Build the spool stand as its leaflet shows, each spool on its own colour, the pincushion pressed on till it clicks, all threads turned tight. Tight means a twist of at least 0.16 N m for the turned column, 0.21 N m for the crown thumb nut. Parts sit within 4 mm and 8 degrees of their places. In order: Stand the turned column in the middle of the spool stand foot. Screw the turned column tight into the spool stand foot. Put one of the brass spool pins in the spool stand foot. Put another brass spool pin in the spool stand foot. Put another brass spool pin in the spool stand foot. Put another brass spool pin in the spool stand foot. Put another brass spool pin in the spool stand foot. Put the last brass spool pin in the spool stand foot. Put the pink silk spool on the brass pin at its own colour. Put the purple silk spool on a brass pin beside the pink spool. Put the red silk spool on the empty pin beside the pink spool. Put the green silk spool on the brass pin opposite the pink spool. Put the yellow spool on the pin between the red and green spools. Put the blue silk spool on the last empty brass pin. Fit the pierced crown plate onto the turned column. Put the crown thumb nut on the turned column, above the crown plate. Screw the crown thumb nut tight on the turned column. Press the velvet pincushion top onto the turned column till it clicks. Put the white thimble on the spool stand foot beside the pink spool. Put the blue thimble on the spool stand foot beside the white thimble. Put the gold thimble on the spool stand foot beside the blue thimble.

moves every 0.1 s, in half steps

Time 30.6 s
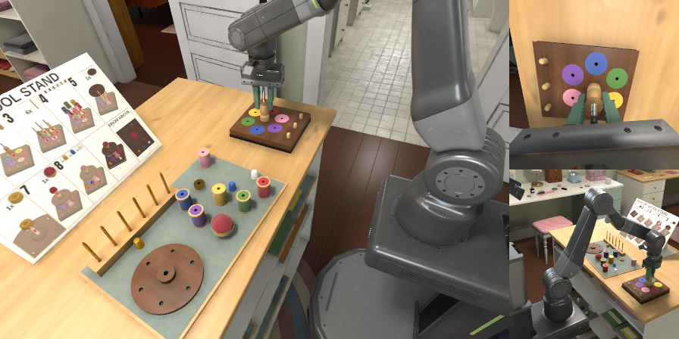C545 R502621433500600500408500539027e550509378

R496504500500612500500
R496504500500610500500
R496504500500610500500
R496504498500610500500
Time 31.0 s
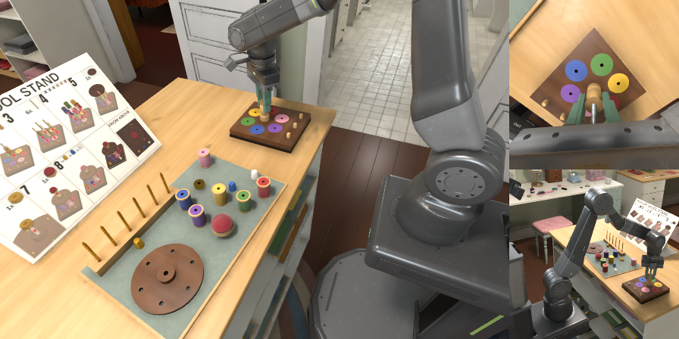C545 R502621433500600500467500595027e550509378

R496504498500610500500
R496504498500612500500
R496504500500612500500
R496504500500610500500
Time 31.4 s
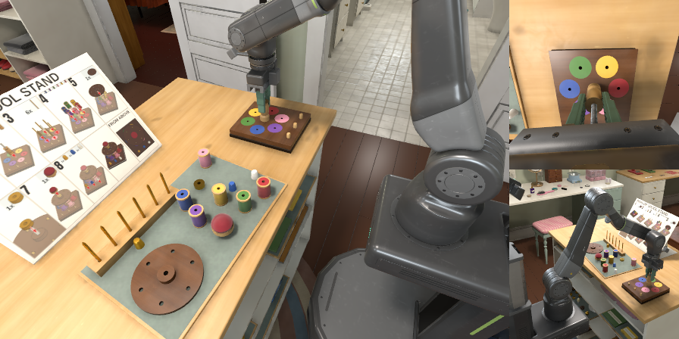C545 R502621433500600500548500588027e550509378

R496504498500610500500
R496504498500612500500
R496504498500612500500
R496504498500610500500
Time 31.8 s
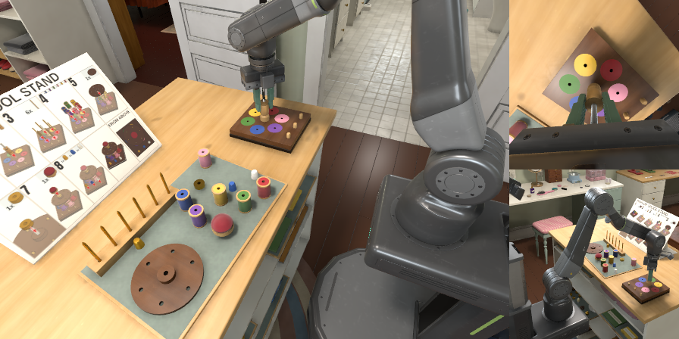C545 R502621433500600500597500523027e550509378

R496504498500610500500
R496504498500610500500
R496504498500610500500
R496504498500612500500
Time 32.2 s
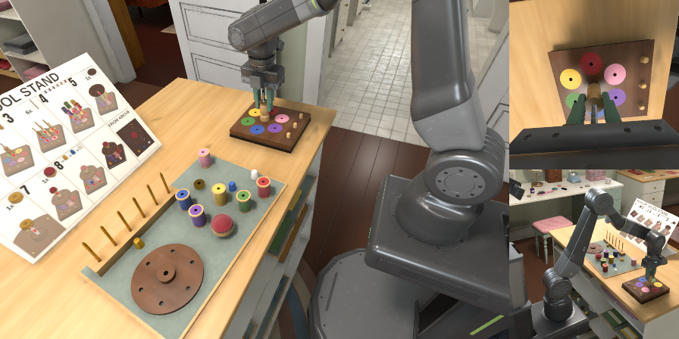C545 R502621433500600500583500444027e550509378

R496504498500612500500
R496504498500610500500
R496504498500610500500
R496504500500612500500
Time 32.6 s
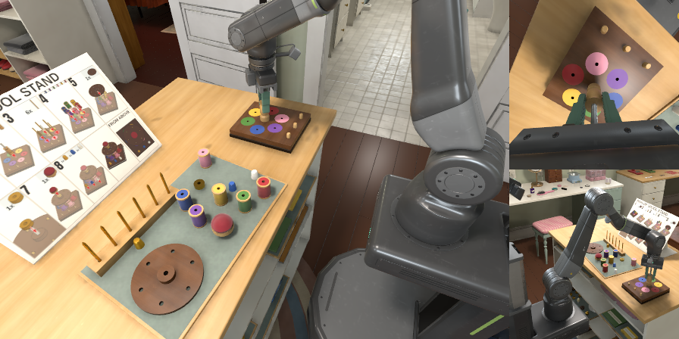C545 R502621433500600500514500401027e550509378

R496504500500604500500
R496504498500564500500
R496504498500522500500
hold
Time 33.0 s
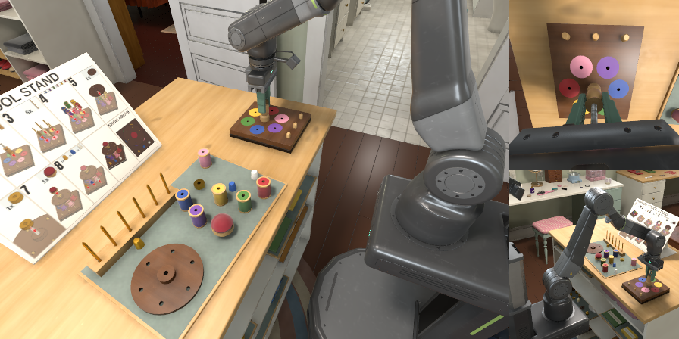C545 R502621433500600500465500406027e550509378

R496504500500500500500
R496504500500500500510
R496504500500500500508
hold
hold
